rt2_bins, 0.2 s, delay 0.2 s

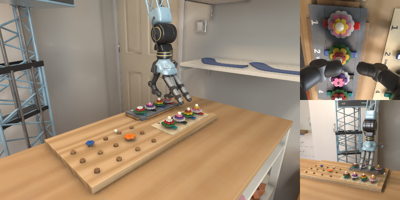R 686 100 87, 0 0 -100, 89 -45 0, 22, tips 0 -24 158, 30 123 159, 0 21 160, -30 125 157. Camera 895 -757 373, -28 90 -32, 95 30 -1

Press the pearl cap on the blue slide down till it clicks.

0 128 128 124 128 128 128 220 128 128 128 128 128 128 128 128 128 128 128 128
